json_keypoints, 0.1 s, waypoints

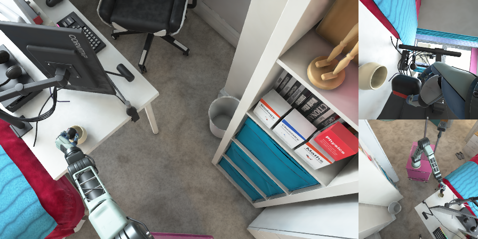R 773 393 915, 83 0 -56, 12 98 18, 24, tips 13 13 105, 13 62 105, 5 38 52, -9 36 47, -18 35 43. Camera 465 -87 2072, 32 3 -95, 4 -100 -2
{"arm": {"points": [674.1, 392.1, 982.0, 770.9, 371.0, 910.7, 776.0, 414.4, 918.6], "thumb": [13.4, 13.0, 104.8], "index": [12.7, 61.8, 105.1], "middle": [5.3, 38.2, 52.3], "ring": [-8.7, 35.8, 47.1], "little": [-18.2, 34.8, 43.2]}}

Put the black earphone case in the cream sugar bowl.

{"arm": {"points": [676.7, 398.6, 973.8, 774.9, 384.8, 904.6, 778.0, 413.8, 909.6], "thumb": [15.5, 39.3, 98.5], "index": [15.2, 39.2, 99.0], "middle": [5.3, 38.3, 52.3], "ring": [-8.9, 36.1, 47.0], "little": [-17.6, 34.0, 43.9]}}
